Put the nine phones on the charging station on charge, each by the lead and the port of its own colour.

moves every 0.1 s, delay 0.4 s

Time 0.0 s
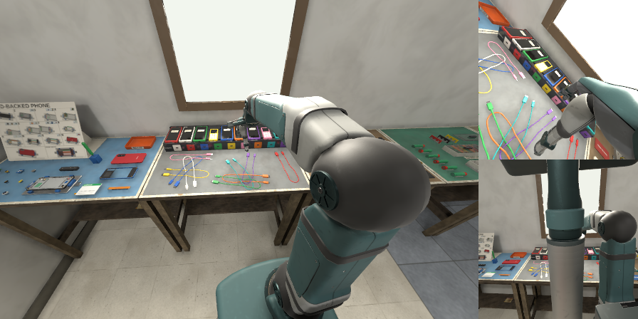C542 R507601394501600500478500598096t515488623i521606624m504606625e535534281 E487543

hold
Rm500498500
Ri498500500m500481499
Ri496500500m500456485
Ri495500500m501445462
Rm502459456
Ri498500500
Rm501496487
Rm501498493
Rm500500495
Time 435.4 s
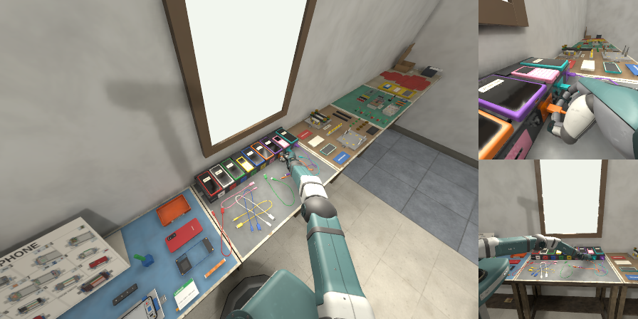C550 R575702427457573553577499563004t518533606i519559609m506545563e564624302 E552550

R492497506
R492497506
hold
R492497506
R492497505501498499500
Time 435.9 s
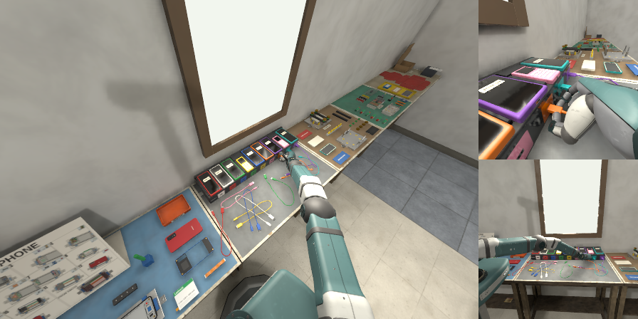C550 R574702427457573553577499564004t517534606i518560609m506545563e564626302 E552550

hold
hold
R491497506
R490497507
R489497508
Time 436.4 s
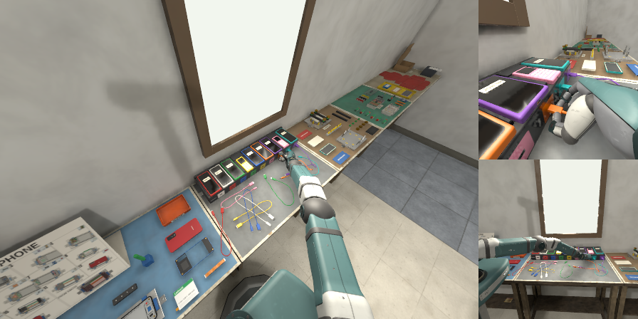C550 R573702428457573553577499564004t516534606i518560609m506545563e563626302 E552550

R490497508
hold
hold
hold
R492497505
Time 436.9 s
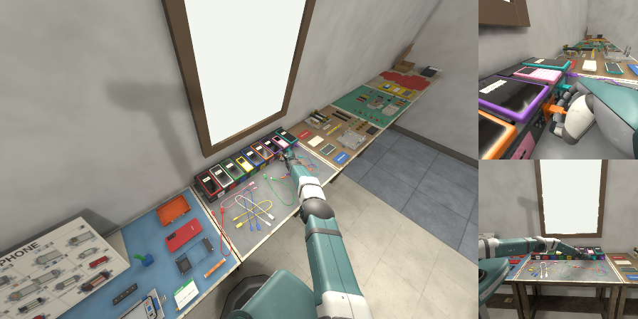C550 R573702429457573553577499564004t514534606i518560609m506545563e563628302 E552550

R494498504
R495499503500499499500
R496499502t505520488i505478485
R496500502t502507497i502491496
Rt500499500i500501500
R497500502t500496500i500503500
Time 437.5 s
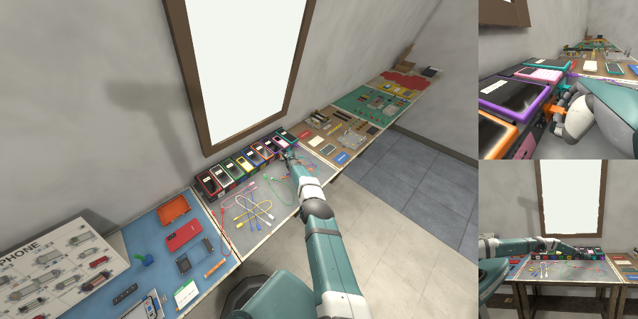C550 R574702428457573553577498564004t514534606i518560609m506545563e564627302 E552550

Rt499494501i499505500
Rt501490502i499509499m500499505
Rt502494501i499508498m500500506
R501499500i499504499m500500506
Rt502500499i500499499m500500506
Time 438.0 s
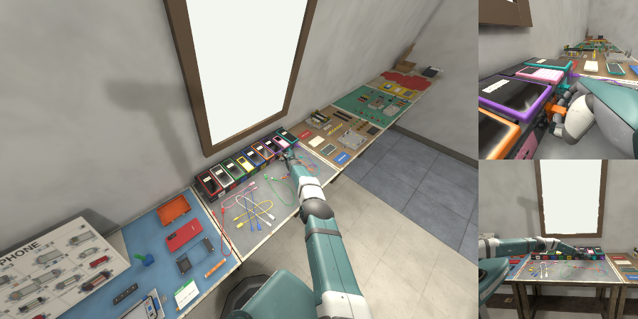C550 R573702428457573553576498564011t514530606i517564609m506545563e564628301 E552550

Rm500499507
Rm500499507
R499500500
R497501500m499500504
Rm499501503
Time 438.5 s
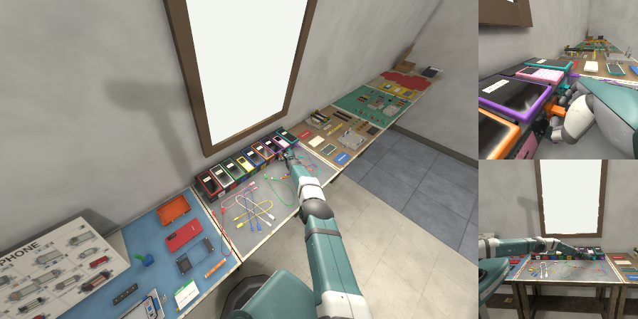C550 R574702429457573553576498564017t517525606i517569607m506544573e564628302 E552550

R499501500
R503502497501501500500
R507502492
R510502488500502501500
R510502487
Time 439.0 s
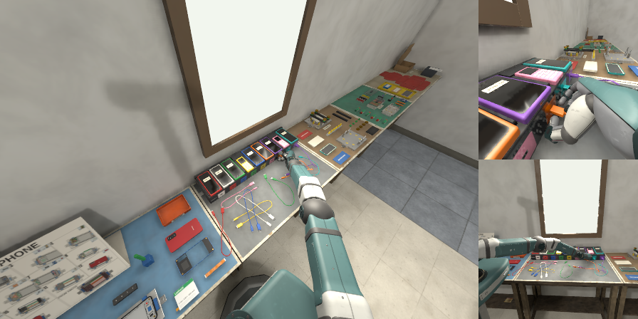C550 R573702428457573553576498564016t517525606i517569607m506543576e564627302 E552550

R506502492m501500499
R502500498500500500500
Rm501500498
Rt501505500i501494500m500500498
R500500499t500506500i500498500m500500498
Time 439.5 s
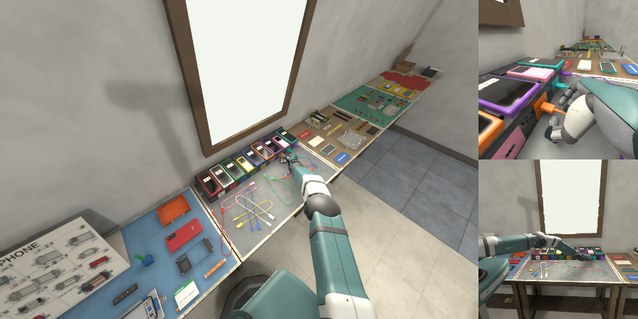C550 R577703424458573554578498562016t517525606i517569607m506544577e566619302 E552550

Rt500503499i500498499m500500497
Rt500507500i500495500m500500499
Ri500496501
Rt500501501i500496501
Rt501500500i500496500
Rt501500500
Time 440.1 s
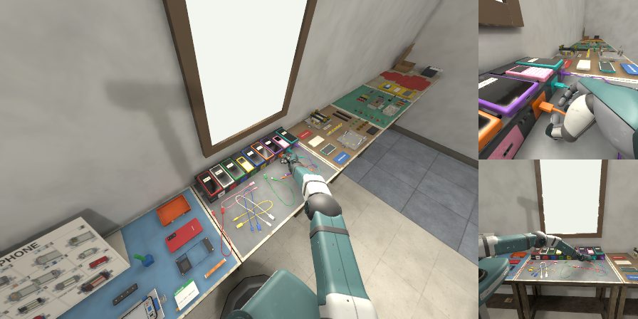C550 R578703423458573554578498562009t517531606i518565607m507544574e566619302 E552550

Rt500502500
Rt499500499i500498499
Rt500502498i501496498m500500498
Rt500499500i500499500m500499500
Rt500502499i500498499m500499499
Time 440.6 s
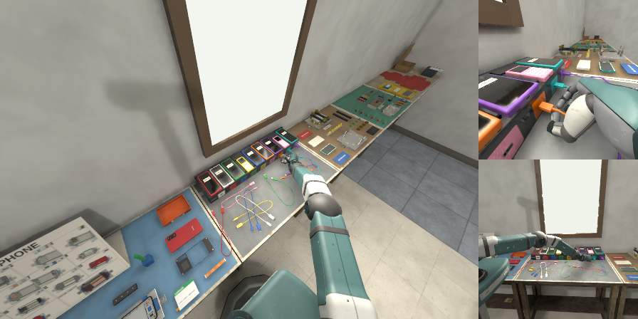C550 R577703423458573554578498562002t518534606i518559608m507544575e566619302 E552550

Rt500501501i500502501m500500501
hold
Rm499500500
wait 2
R500499501
R499499502
R499499501
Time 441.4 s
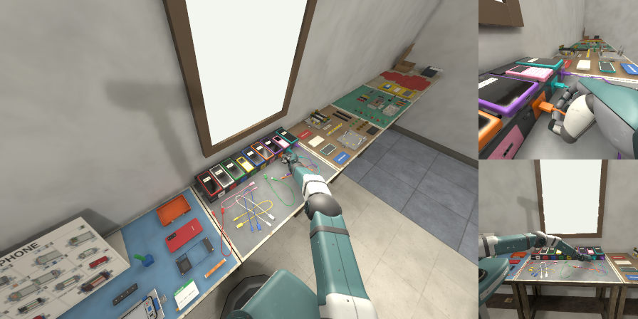C550 R577703423458573554578498562000t518536606i519558608m506544574e566619302 E552550

hold
hold
Rm501500500
hold
R499500501
R498499503
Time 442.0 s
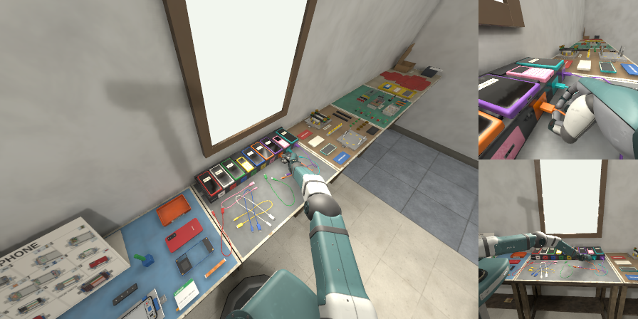C550 R577702424458573554578498563000t518536606i519558608m506544574e566620302 E552550

R498499503
R497499504i499500501
R496499505499499500500
R495499506m499500500
R494499507
R499501500500500500500t501499501 B500500500
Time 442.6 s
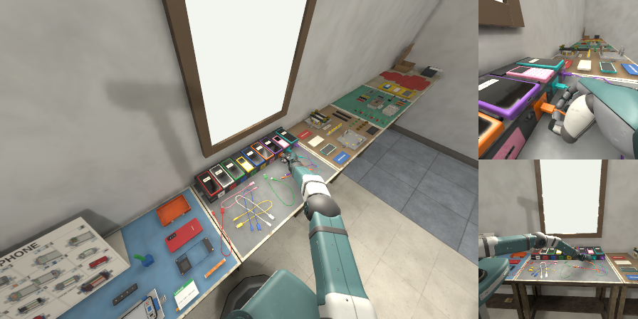C550 R577702425458573554578499563000t517536606i518558607m507544574e565621302 E552550

R499500500i499502503
hold
Rt501499501
Ri499502502
hold
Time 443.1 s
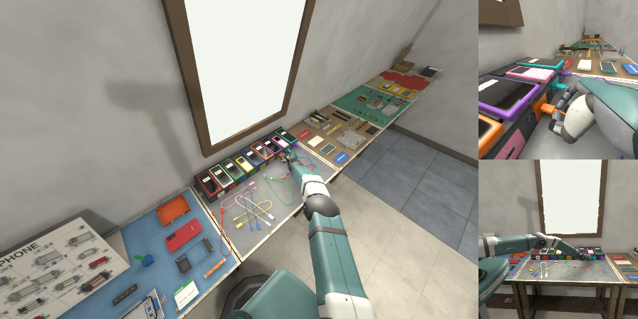C550 R577702425458573554578499562000t517536606i519557607m506544574e566621302 E552550

hold
R497500502501499499500
R495500504t501500501
R494499505
R494499506500499500500i499503503m501500500
R493499507
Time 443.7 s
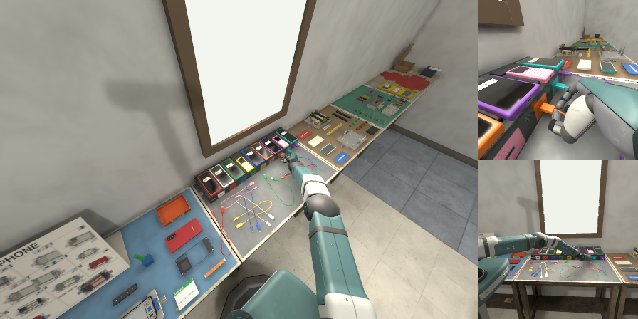C550 R577702425458573554578498563000t517536606i518558607m506544574e565621302 E552550

R491499509
R490499510
R489499511501498499500t502499502
R488499512t502499501i499502503m499500500
R498502502500500500500t502503499i500497501m499500498 B500500500
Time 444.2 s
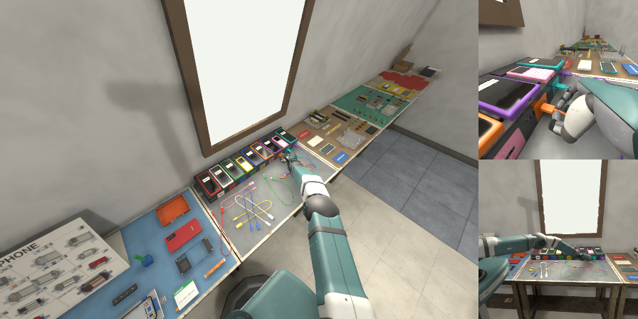C550 R575702426458573554578499563000t517536606i519558606m507544574e564622303 E552550

Rt502508496i501493498m500500497
Rt502511495i502491496
Ri502493497m500500497
R499499503i501494498m500500497
R499499503m500500497
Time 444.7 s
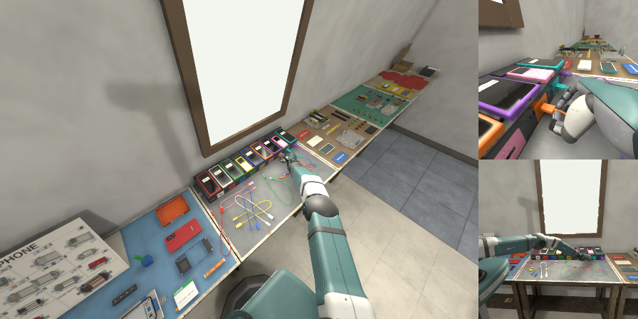C550 R576703425458573554578499562000t517539604i519554605m506544572e565621302 E552550

Ri500495499m500500497
R500499501t501502500i500499501m500500497
R501499500499499499500t500498502i499503503m500500497
R501499500t500498502m500500497
Rm500499500
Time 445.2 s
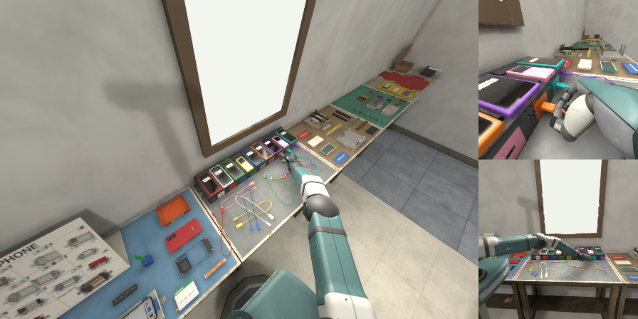C550 R576703425458573554578499563000t518541604i520552604m506544569e565622302 E552550

Rm500499502
Rm500499504
R499500500m500500504
Rt500498500i500503500
R499500500m500500503
Rt500497500m499500504
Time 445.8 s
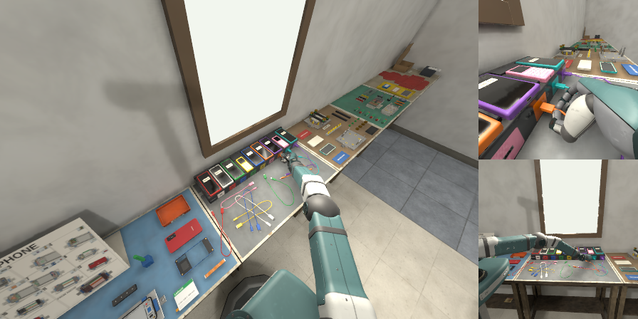C550 R577703425458574553578498563000t518538606i519555607m507544569e566621302 E552550

Rm499500504
Rm500500504
Rt500500501i499500501
Rt500490502i498512501
Rt500489501i498514500
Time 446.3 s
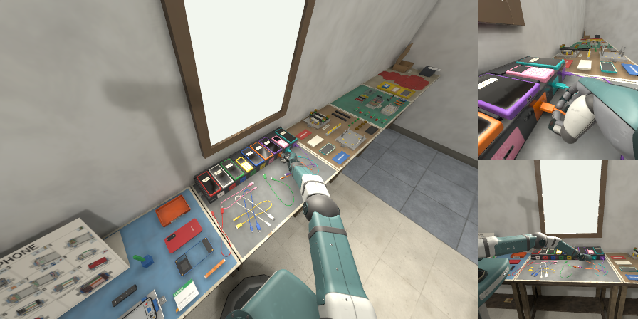C550 R576703425458574553577499563000t517536606i519558607m506543574e565621302 E552550

Rt500488501i499510499m500500499
Rt500496499i500502499m500500498
R500500501t500500499m500500498
R498500502501500500500i500498500
R497500503m500500499
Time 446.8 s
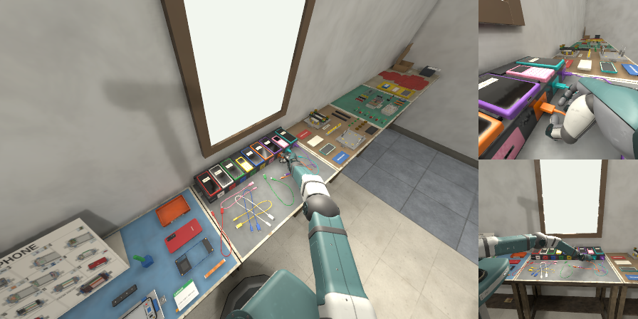C550 R576703425458574553577499563017t517525607i517570608m506543577e565621302 E552550

R497500504501500501500
R497499504
R496499504
R496499505501500500500
R497500504501500500500
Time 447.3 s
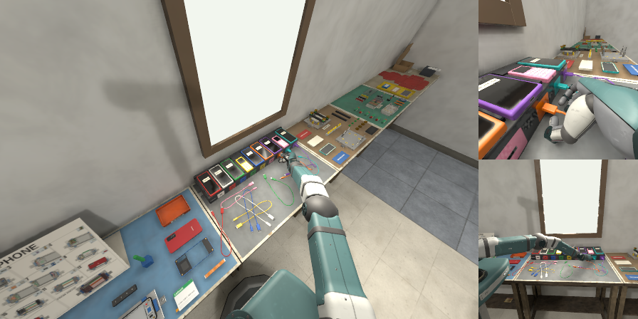C550 R575703426458573554577498563016t517525606i517568607m506544574e565623302 E552550

R498500503
R498500502
Rm499500501
hold
hold
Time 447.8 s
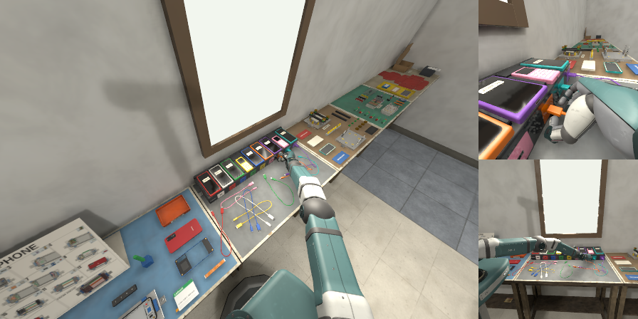C550 R573702428457572554577498564016t517525606i517568607m506544574e564627302 E552550

Rt500505500i500496500
Rm501500500
Ri500495500
Rt500502500i500495500
Ri500495500
Rt500499500i501495500
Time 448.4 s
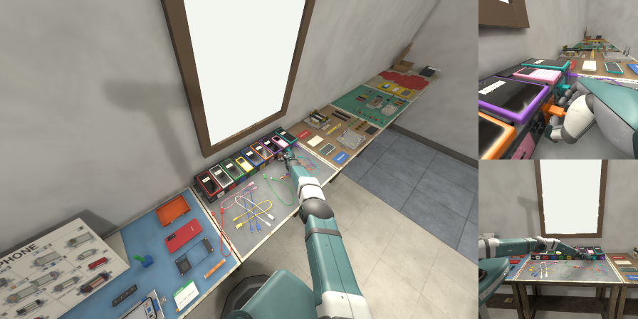C550 R573702428457572554577498564012t517528606i517566608m506544574e564627302 E552550

Rt500497500i501495500
Rt500497500i501495500
Rt500502499i500498499
Rt501509497i501494496m500500498
Rt501515494i502489493m500500497
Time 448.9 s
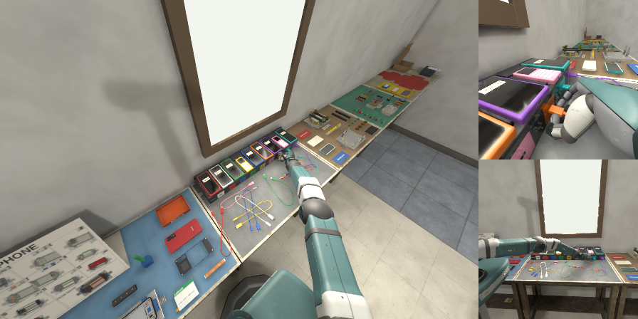C550 R573702428457572554577498564008t517528606i519559608m507544574e564627302 E552550

Rt502515494i503487493m500500497
Rm500500497
Rt502514493i503486492m500500497
Rt502514493m500500497
Rt502514493m500500497
hold
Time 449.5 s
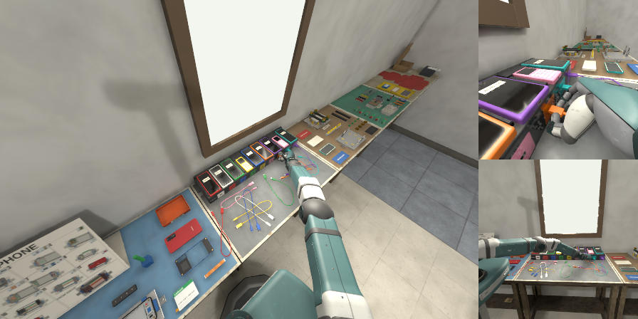C550 R573702428457572554577498564004t518532606i518558608m507544571e564627302 E552550

Ri503485491m500500497
hold
Rm500500497
hold
R500500500500500500500m500501497
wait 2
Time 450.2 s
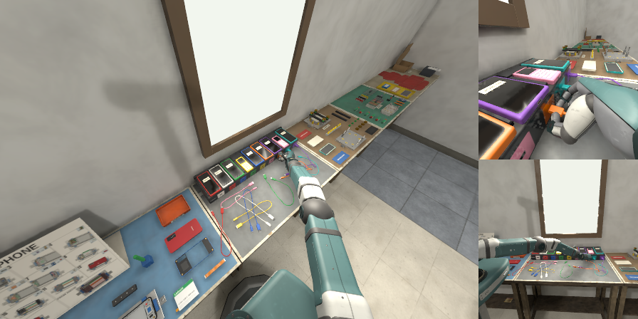C550 R573702428457572555577498564004t518533606i519559608m507544565e564627302 E552550

hold
hold
R501500499
hold
R502500498500501501500
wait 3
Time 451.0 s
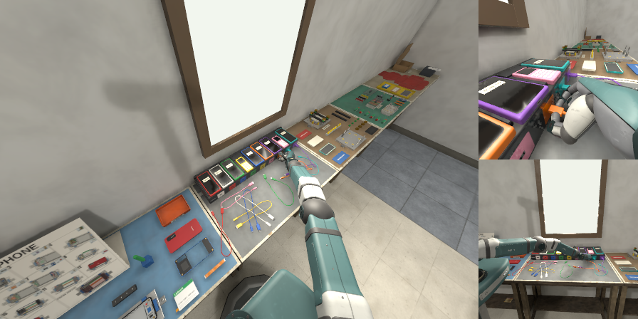C550 R573702428457572555577498564004t518533606i519559609m507545562e564627302 E552550

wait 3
R500500500
R499500501500499500500
R498500502
R498500503500499499500
R498500503
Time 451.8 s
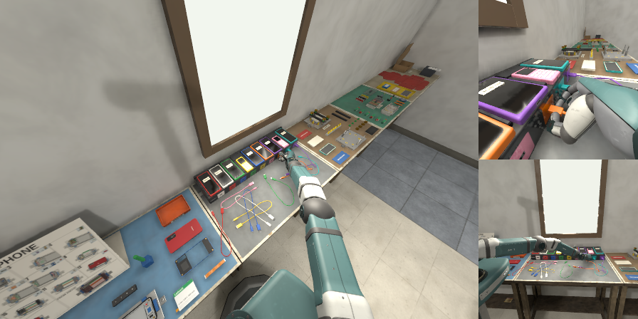C550 R574702428457572555578498563004t518533607i519558609m507545562e564627302 E552550

hold
hold
R500501501
hold
hold
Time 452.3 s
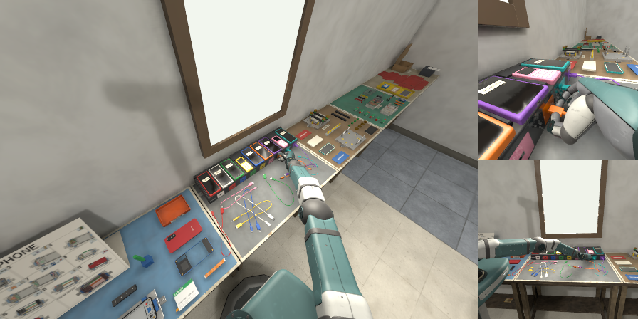C550 R573702429457572554577498564004t518533607i519559608m507545562e564628302 E552550

hold
R500500500
hold
hold
hold
Ri502485491
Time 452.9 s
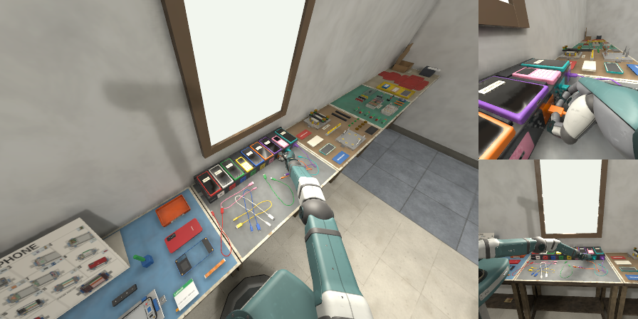C550 R573702428457572555577498564004t518533607i519559609m507545562e564627302 E552550

Rt501507497i501493496
Rt500499500i501500500
Rt500497500i500502500
R500501501t500495500i500504500
Rt500492501i499509499m500499503
Rt499493501i498508499m500499506
Rt499498500i498505499
Rt500501499i499501500m500500506
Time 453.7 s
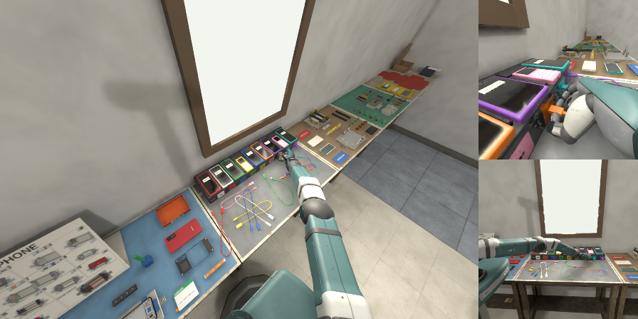C550 R573702428457572554577498564008t518530606i519561609m507545562e564628302 E552550

R502497497t500502499m499500508
R506493492499501501500m499500509
R509486488499502501500t500501500m499500508
R511477486500502501500i500498500m500500502
R510470485498500498500t500503499i500497499m500500498
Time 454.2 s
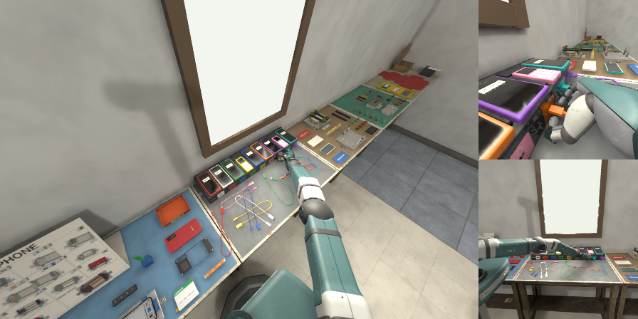C550 R574702428457572554577498564016t517525607i517568608m507544570e564626302 E552550

R508467483494498496500t501510497i502490496m500499497
R505474484491495493500t500504499i500496498m500500498
R503486486489492491500t501509497i501491496m500500497
R501496488488490489500t500496502i499504502m500501500
R500500489488488489500m500500501
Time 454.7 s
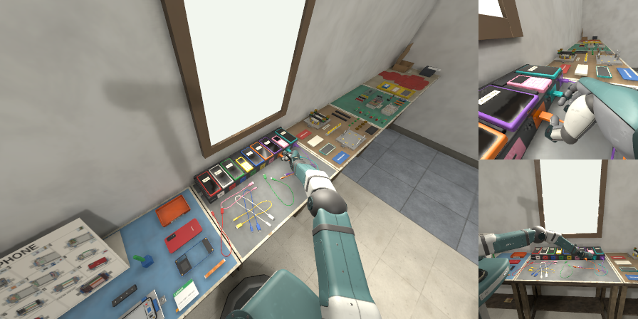C550 R579690421459575552578498563010t517529605i518564607m506544575e566604301 E552550

R499500489489488489500i499506503
R500500490490487489500
R500500491491487489500
R500500491492486489500
R499500491493486489500
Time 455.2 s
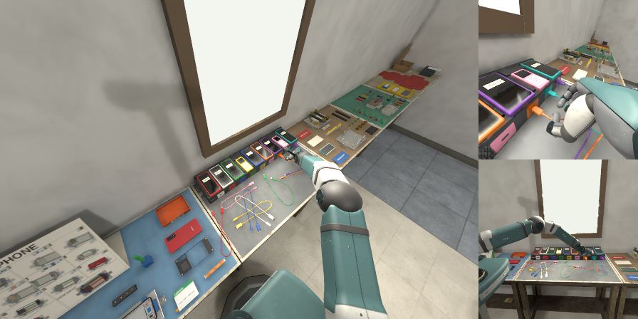C550 R580688413467590529565499576010t518529606i518565607m506544574e567597299 E552550

R499500491494486489500
R499500491495485489500
R499500492495485489500
R499500492496485489500
R500500492497485489500
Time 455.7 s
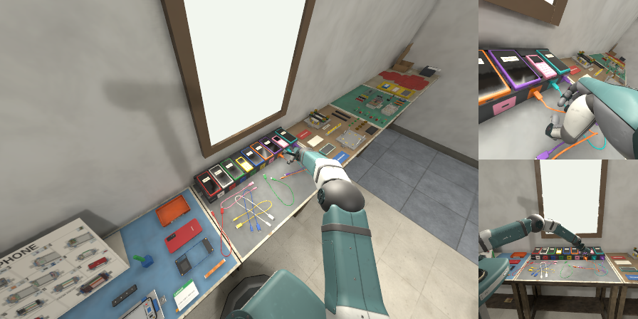C550 R580688408481598510544499590011t518529607i518565608m506543574e567595299 E552550

R500500492497485489500
R499501492498485489500
R499500492500485489500
R499500491500485488500
R499500491501485488500
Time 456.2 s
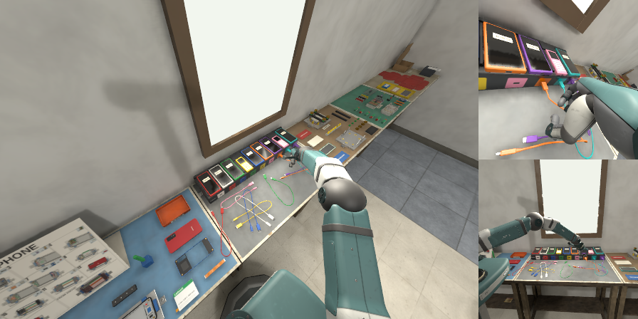C550 R581688403500600500517500598011t518529607i518565608m506543574e566592298 E552550

R499500491502485488500
R499501491502485488500
R499501490503486488500
R499500492502490491500
R500500496501495496500
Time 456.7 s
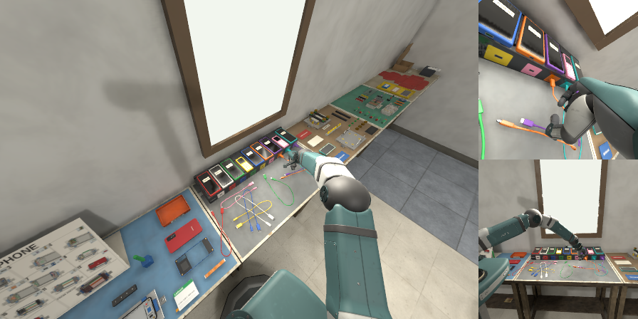C550 R581688399519598503492498600011t518529607i518565608m506543574e565587297 E552550

hold
R501501500500500500500
hold
R493506501500499500500
R482516503500497500500
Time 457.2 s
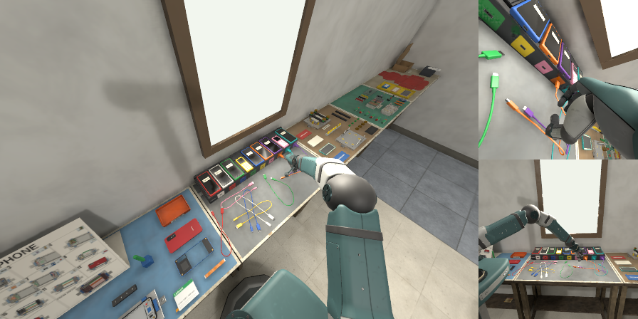C550 R581688396532594511475498597011t518528607i518565608m506543574e564583295 E552550

R475524504500496500500
R473527504500496500500
R478524503500496500500
R486520501
R493516499
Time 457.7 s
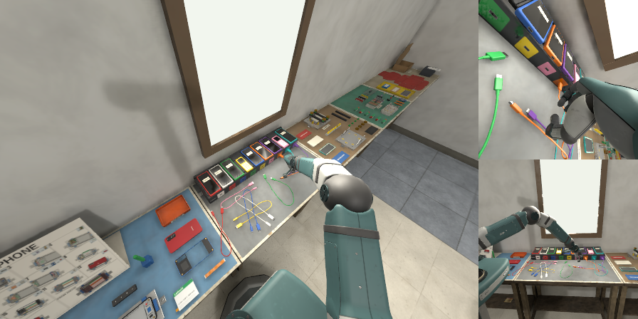C550 R576693397532594512472498596011t518528607i518565608m506543574e562587297 E552550

R498513498
R501508497
R502503495
R502501493
R502502493t500499500
